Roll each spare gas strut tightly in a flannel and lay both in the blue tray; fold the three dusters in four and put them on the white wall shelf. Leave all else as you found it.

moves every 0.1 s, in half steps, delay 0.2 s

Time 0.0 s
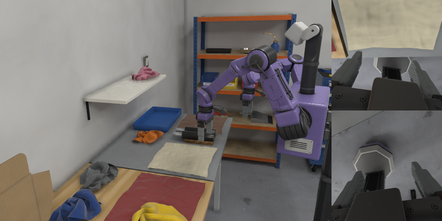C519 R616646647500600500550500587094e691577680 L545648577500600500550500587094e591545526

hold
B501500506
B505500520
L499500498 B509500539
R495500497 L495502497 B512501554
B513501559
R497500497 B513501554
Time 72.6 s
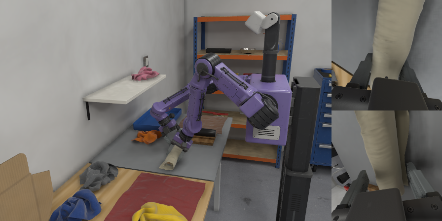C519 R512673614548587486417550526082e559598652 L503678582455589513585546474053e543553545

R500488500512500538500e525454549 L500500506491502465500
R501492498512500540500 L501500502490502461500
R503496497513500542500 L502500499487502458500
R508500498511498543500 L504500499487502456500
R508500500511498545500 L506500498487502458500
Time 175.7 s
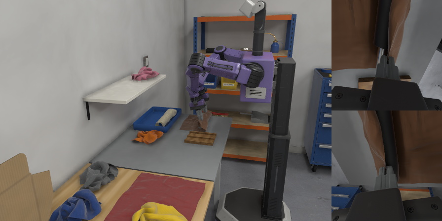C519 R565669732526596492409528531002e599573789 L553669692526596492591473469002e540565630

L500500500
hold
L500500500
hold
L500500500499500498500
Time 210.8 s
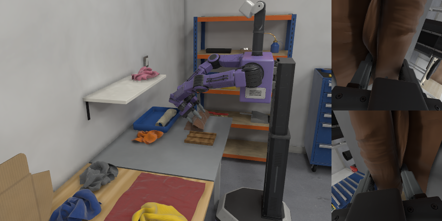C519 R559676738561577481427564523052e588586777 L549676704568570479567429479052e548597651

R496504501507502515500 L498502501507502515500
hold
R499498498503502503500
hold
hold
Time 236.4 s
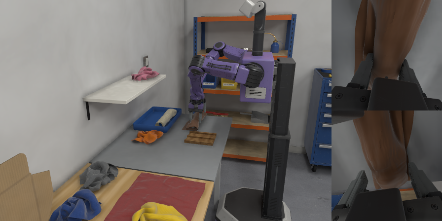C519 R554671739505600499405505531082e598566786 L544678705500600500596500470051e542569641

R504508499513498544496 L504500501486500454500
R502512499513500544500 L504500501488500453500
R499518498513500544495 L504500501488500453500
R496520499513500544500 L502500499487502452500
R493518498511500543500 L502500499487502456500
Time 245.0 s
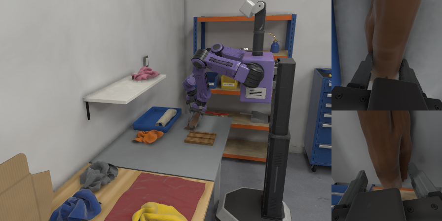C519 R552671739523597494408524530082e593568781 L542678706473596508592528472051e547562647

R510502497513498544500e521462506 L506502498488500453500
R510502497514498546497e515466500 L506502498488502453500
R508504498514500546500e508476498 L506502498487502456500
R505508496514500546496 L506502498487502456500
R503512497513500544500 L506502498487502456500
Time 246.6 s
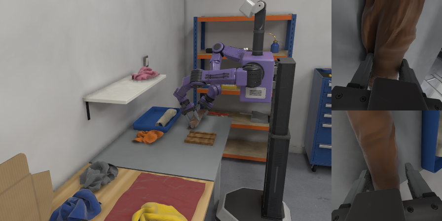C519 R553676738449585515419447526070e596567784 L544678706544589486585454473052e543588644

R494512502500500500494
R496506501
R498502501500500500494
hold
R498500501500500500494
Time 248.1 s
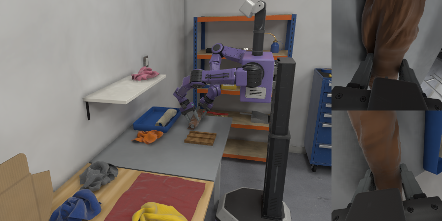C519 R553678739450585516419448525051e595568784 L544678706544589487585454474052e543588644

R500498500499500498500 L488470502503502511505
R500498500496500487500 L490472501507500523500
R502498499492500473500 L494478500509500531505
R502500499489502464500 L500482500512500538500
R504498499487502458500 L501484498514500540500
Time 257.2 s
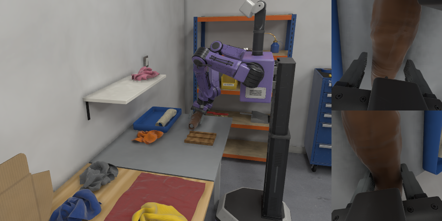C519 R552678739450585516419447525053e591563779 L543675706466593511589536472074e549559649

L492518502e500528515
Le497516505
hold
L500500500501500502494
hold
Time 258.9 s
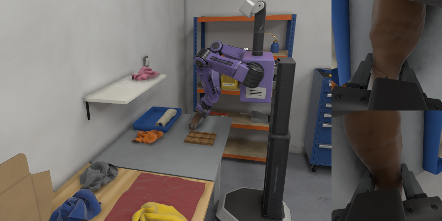C519 R552678739450585516419447525053e591563779 L542678706449584516581554475052e551562654

R480440502501502504500 L482442501501502504500
R472432504502502508500 L476434503502502508500
R466426504503502511500 L468430504503502510500
R457426505502502514500 L459430504503500511500e504458472
R449428505502502514500 L451432504503500511500
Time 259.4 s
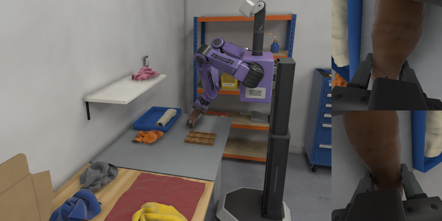C519 R549669739448584516420446525053e594557778 L539669707447583517580555476052e551556651

R445432504504502513500 L447436504502500514500
R440434503504500513500 L444436502502500512500
R440434503504502513500 L442438501503502511500
R439438504502502514500 L440440502503502511500
R434442503502502514500 L438444502504502513500
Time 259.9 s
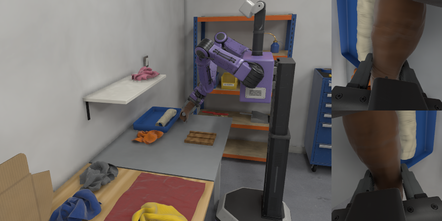C519 R538655740441579518425439523053e598548777 L528656708441578518575562477052e552548646

R430446504505502515500e498492492 L432450504503500516500e497488478
R425452508505500517500e494502494 L428456505503500518500
R423458509504500520500e489508493 L425460506504500520500
R421462509504500522500 L423464507504502520500
R421464509504502522500 L423466507504502520500
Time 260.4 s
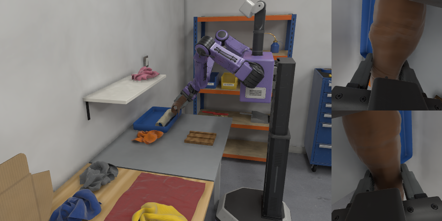C519 R524645741434572521431431521053e598544774 L514645709433571521569570480052e552544641

R425466508506502521500 L426470506503502518500
R445474506 L449478503504502513500
L473488502
hold
hold
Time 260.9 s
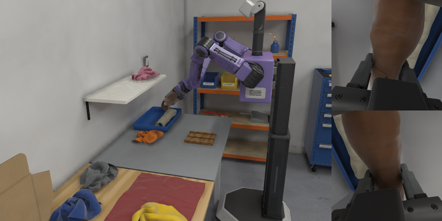C519 R509639743426563523440422519053e595546772 L499639710425562523560578482052e551545639

hold
hold
L503500497498500501500
hold
hold
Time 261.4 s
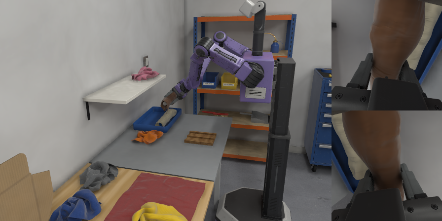C519 R508639743426563523440422518053e594546771 L498639710425562524559579482052e551545639

L504498499
R502496499 L504500499
R502508499e502516506 L503510497e499512498
R502526499e502534506 L503528497e499530498
R500544500e499550504 L504548499e498548501
R501556502e496558501 L502560499e499556502
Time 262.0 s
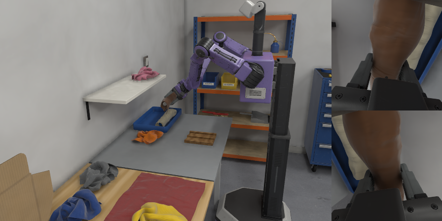C519 R508640743426563523440422518053e594547771 L498640710425562523559579483052e551546639

R501558502e496558501 L502560499e499558502
R502552499e500556500 L504554499e501554502
R502538499e507546502 L503540497e503544497
Re504530501 Le505526496
hold
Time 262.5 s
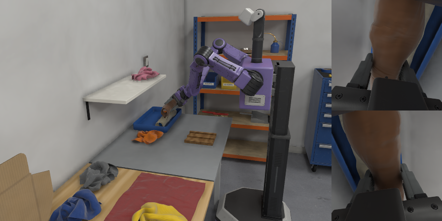C519 R508652743426563523440422518053e594558772 L498652710425562523559579482052e550557640

L504498499
hold
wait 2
R496496501499500504500 L499500498
R479496506 L481500506499502502500
R456498513500502508500 L458502513499502504500
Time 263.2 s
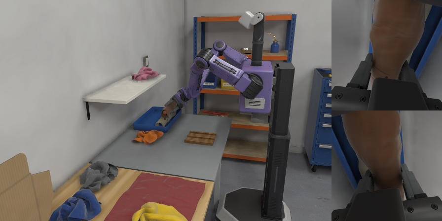C519 R508654743426563523440422519053e594562772 L498654710425562523559579483052e551560639

R439500519500502508500 L441502518500502506500
R429500521501502510500 L434504522500502506500
R429500521501500510500 L434504522498502507500
R431498521501500510500 L436504522498502507500e488540514
R432498518501500510500 L437504521500502506500
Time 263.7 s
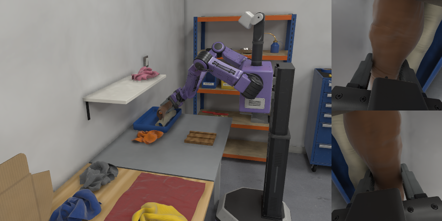C519 R499655746424560524443420518053e591565770 L489654713423559524557581483052e549564641

R431500519501500510500 L436506522500502506500
R431504519 L436510522
R432508518500502508500 L438514523499504504500
R434510518500502508500 L438518523499504504500
R436512517 L440520522499504504500
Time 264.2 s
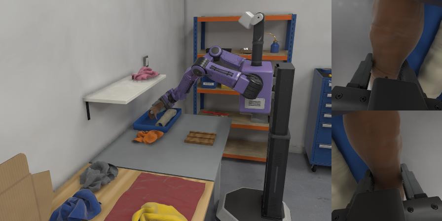C519 R485656750421556524446417517053e586572767 L475656717420556524553583484052e547573645

R438518517500500508500 L444526521499504504500
R442524516500500506500 L448532520
R452534513498500501500 L459540517498504499500
R466540510496500493500 L471546513495504491500
R482542503493502485500 L490550507493502483500
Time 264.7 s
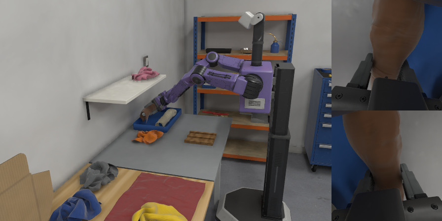C519 R471661755419554525449416516053e580581761 L461661722419554525551584484052e546586650

R498540499492502481500 L503548503491502478500
R509534495492502480500 L515542500491502476500
R515528493491500478500 L522536497490504474500
R519524492491500476500 L526530496490504474500
R520520492491500476500 L528526496489504472500
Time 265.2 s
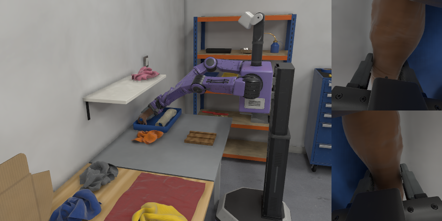C519 R467671756426563523440422519053e576588755 L457671723426563522560578482052e547599653

R522516491490502474500 L530522495487504472500
R522514491491502476500 L528520496489504472500
R517506493492500481500 L524512497
R509502495 L516506499495504489500
L513504500
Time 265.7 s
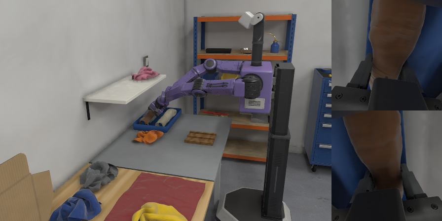C519 R471676755440578519426437523053e576591756 L461676722439578518574563477052e548605653

R503496497498502501500
hold
hold
hold
R501494498 L511500501
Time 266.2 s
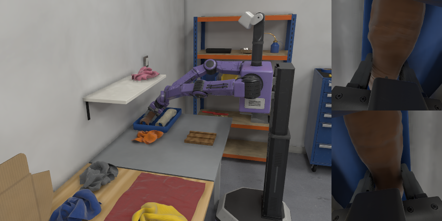C519 R472677754443580517423440524053e577592756 L462677721443580517577560477052e548606654

R501496498498500501511 L511498501498504499512
R501492498 L511496501
R503490497498500501515 L510494499498502499507
R513484496 L514484498
R523472493e512456517 L522470496e478448469
R539450490501500504500e519424521 L536448489501500502500e473414452
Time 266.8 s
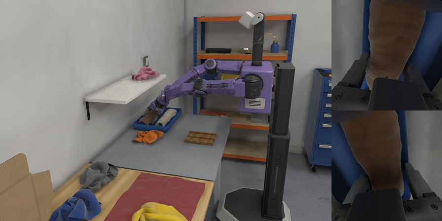C519 R472675754443580517424440524070e577592757 L463676721443580517576560475070e548604653

R550436485502502508494e526406517 L551432482502500506500
R540440481504502513500 L563430466
R523454480505502515494 L569436452500500500500
R507468481505500517500 L571444443
R498472480505500517494 L570450441498500494500
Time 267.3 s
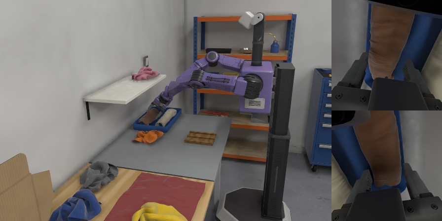C519 R479666752439577518426437524064e580577760 L471666719441579517575562475070e543587645

R498472480507500517500 L570450441e509418434
R498472480505500517494 L570450441498500494500e513424433
R496482480505500515500 L569452439498500494500e516434435
R490496480504500513494 L564458437498500492500
R488506481503500511500 L560462436497500490500
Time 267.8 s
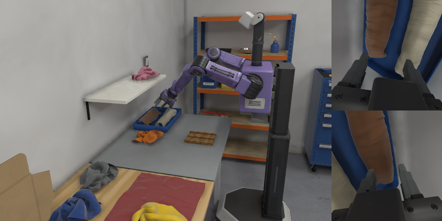C519 R479659748430569521435427521046e581570756 L486655707443580517576560475070e545567631

R485510479503500511494 L557464434497500489500
R485510479503500511500 L559464434497498489500
R487510479503500511494 L559464434495498491500e525460432
R488508481503500510500 L559464434495498491500
R488508481503500510494 L557466439497500490500
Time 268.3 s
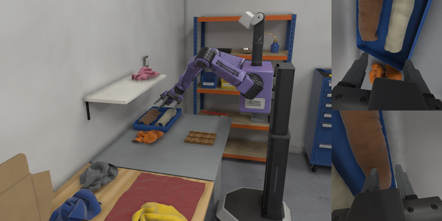C519 R477660744424561523442421520034e580573754 L499646694448584516579555474070e550555618

R492506488 L539478455
R496504493501498504494 L520488477
hold
R500500500500500500494 L500498500
hold
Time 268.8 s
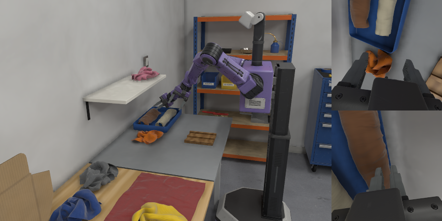C519 R475661740421556524447417518016e578577752 L509640683452586515582550473070e554549606

R500500500500500500497
hold
R498502501500500500497
R487516506
R477530507
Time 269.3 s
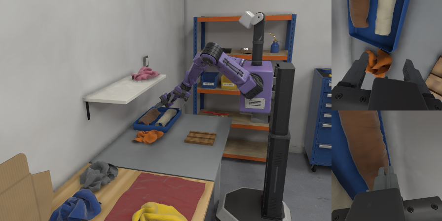C519 R475661740421556524447417518004e578577752 L509640683452587515582550473070e555549605

R477532507
R485522505
R490514503
R494510502 L502500499
R490504503
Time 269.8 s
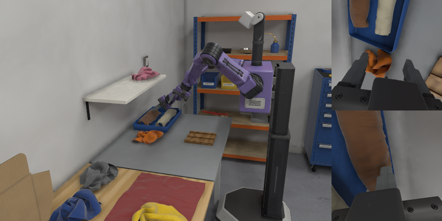C519 R471666741421556524446417518000e576582750 L509640683452587515582550473070e555549605

R487500504
R483498505
R481496506
R481496506
R481496506
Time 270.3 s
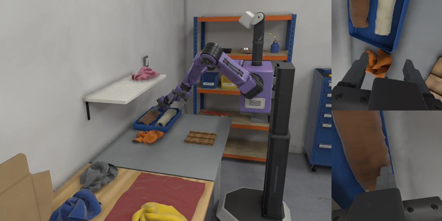C519 R469667742421556524447417518000e575584749 L509640683452587515582550473070e555549605

R481498506
R481498506
R481500506
R481500506
R481500506
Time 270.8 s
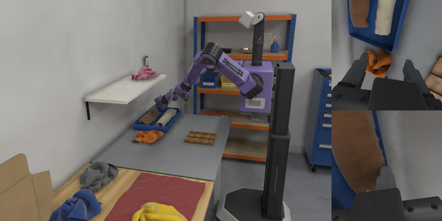C519 R465666743421557524446418518000e575587747 L509640683452587515582550473070e555549605

R481500506
R483502505
R483502505
hold
hold
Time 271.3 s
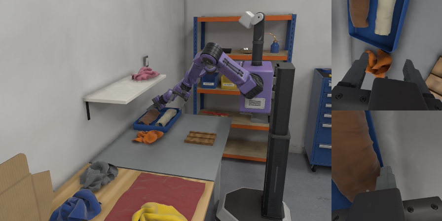C519 R461667744421557524446418518000e574591746 L509640683452587515582550473070e555549605

R498498501
hold
hold
R500500500
R505496503499500498508 L491504511501500502503
R515486508498500494500 L477514528501500504500
